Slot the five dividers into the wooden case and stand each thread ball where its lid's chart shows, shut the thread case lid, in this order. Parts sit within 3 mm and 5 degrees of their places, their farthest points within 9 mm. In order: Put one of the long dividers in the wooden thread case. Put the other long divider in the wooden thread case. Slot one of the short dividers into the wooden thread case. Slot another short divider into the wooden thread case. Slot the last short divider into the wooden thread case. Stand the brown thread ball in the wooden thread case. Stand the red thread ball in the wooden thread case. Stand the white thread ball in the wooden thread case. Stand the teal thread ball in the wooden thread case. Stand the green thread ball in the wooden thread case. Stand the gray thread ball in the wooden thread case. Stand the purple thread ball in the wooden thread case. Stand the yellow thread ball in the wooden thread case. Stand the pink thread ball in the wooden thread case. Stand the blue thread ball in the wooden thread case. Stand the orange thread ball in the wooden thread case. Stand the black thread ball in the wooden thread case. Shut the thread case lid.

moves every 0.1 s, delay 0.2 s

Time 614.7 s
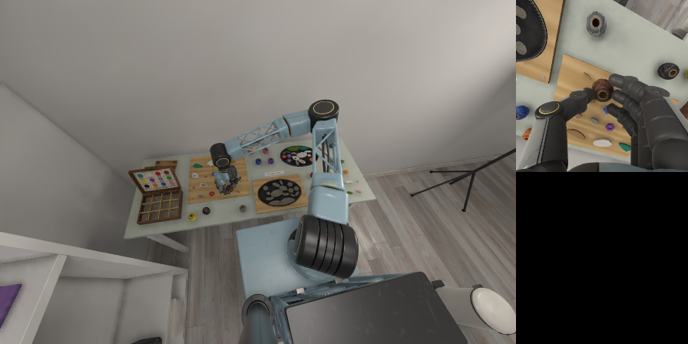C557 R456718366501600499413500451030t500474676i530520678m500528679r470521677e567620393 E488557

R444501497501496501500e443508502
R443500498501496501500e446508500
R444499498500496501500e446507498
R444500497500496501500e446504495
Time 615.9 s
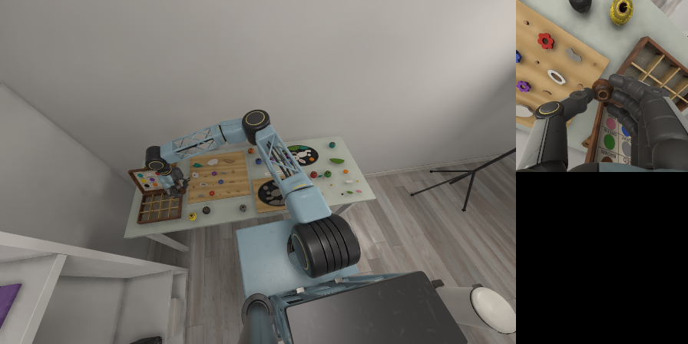C557 R386721363501600499421500438030t500474676i530520678m500528679r470521677e499629388 E488557

R481514499
R493513500
R499508501
hold
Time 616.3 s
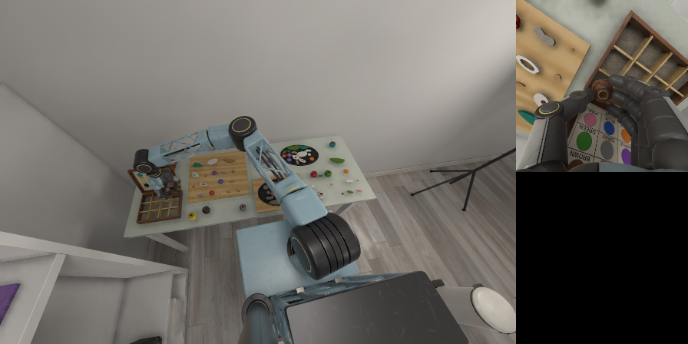C557 R374725362501600499422500438030t500474676i530520678m500528679r470521677e486633382 E488557

hold
hold
hold
hold
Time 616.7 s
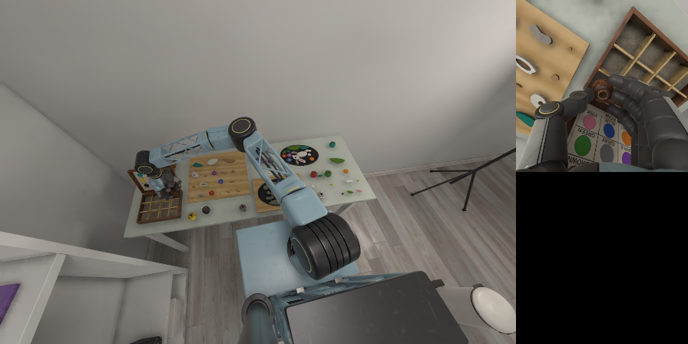C557 R374727363500600500422500438030t500474676i530520678m500528679r470521677e485633381 E488557

hold
R501499499
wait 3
R500504501
R500508501
R500513501
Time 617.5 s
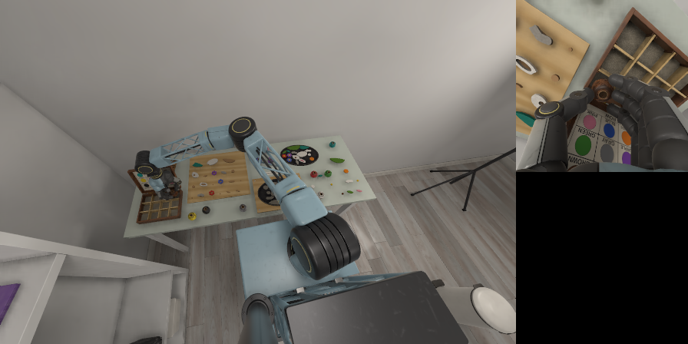C557 R374727362500600500422500438030t500474676i530520678m500528679r470521677e485633382 E488557

R500514501
R500512500e500508499
R501508500e499509499
R501504500
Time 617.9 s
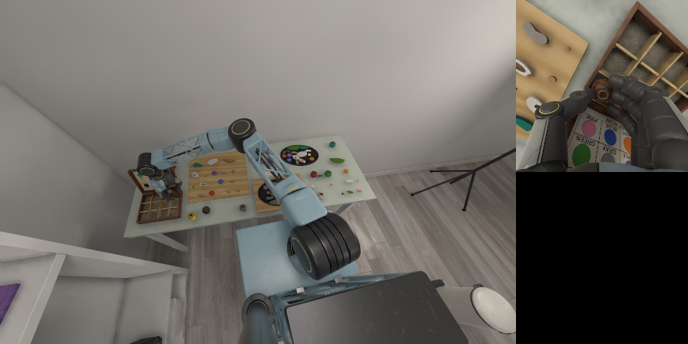C557 R374731363500600500422500438030t500474676i530520678m500528679r470521677e485635381 E488557

hold
hold
Rt500503499m500494498
Rt500501500m500498500
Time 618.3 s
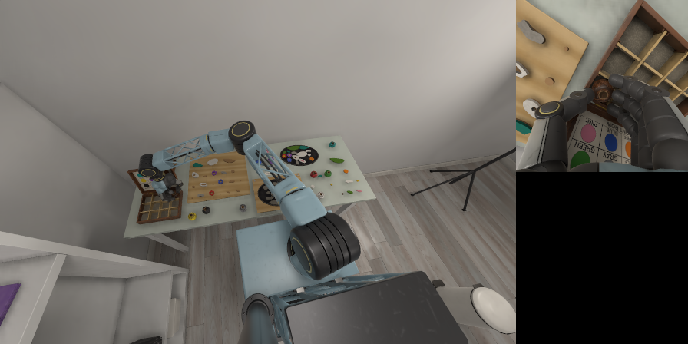C557 R374733363500600500422500438030t500475676i530520678m500528679r470521677e485638381 E488557

R501500499t500499500m500501500
R501498499i500501500r500501500
R501493500t500498500i500502500r500502500
R502488501t500498500m500501500
R510485502t500496500i500504500m500503500r500504500
